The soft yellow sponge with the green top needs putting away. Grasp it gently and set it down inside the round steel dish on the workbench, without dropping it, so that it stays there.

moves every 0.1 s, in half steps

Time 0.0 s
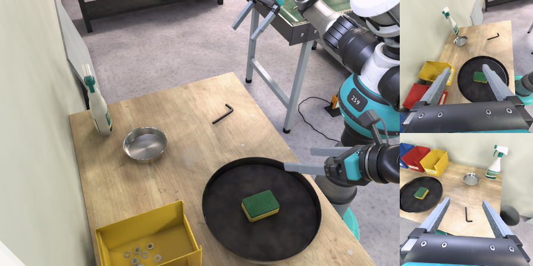C548 R527651489438562453443504582080e597663552 L549650364439559553576522561080e629665326

hold
Re494506499
R500500500e481512494
Re475520492
Re475520492
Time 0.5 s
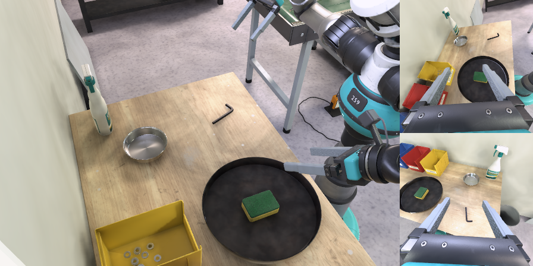C548 R527651489438562453443504582080e593665551 L549650364439559553576522561080e629664326

R500500498e477518493
Re474518490
Re474518490
R498502500500498500500e474518488
Re474518488
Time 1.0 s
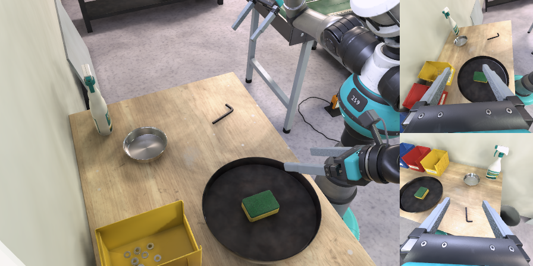C548 R527651489438562453442504582080e587670549 L549650364439559553576523561080e629665326

R498500498e471514485
Re473516485
Re473516485
Re471516483
R500500498e469514483
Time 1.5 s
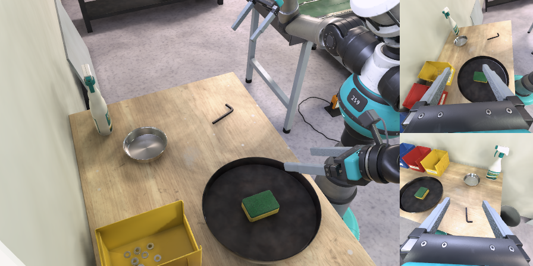C548 R527651489438563453443504582080e579675545 L549650364439559553576522561080e629665326

R499502496e475514484
R494514490500498500500e492516490
R488530481e511518496
R481550465500496500500e519528496
R476562451500490500500
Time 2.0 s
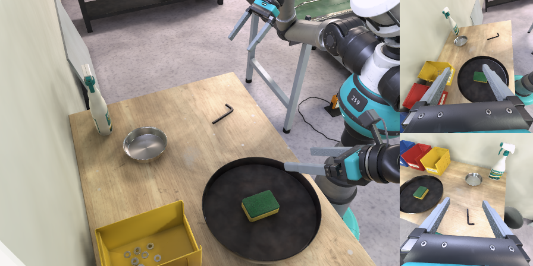C548 R524659483439563452441504580080e578679542 L549650364439559553576523561080e629665326

R475570439498484500500
R477574431500480500500
R483574424500478500500
R488572419502476498500
R491568416505478495500
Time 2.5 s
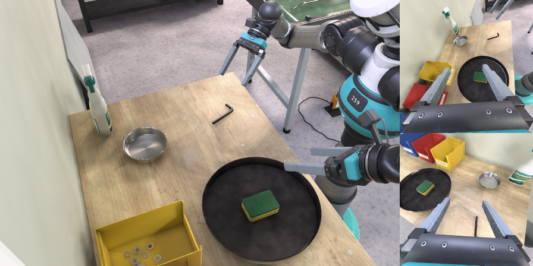C548 R519678466449564442428505569080e580686539 L549650364439559553576523561080e629665326

R495562415508480494500e458474494
R501552416508486494500e448462494
R505544423507492495500e443462487
R509542426509498496500e439496463
R513540419510502494500e430538422
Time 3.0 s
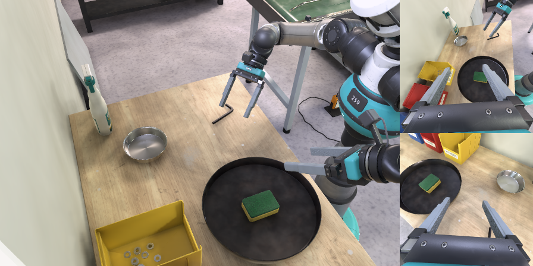C548 R519694443459572444421504562080e566680535 L549649364439559553576523561080e629665326

R515538409510506494500
R522536404510514494500
R528532406510522494500
R534530407510528492500e448526359
R538528408510530492500e451496364
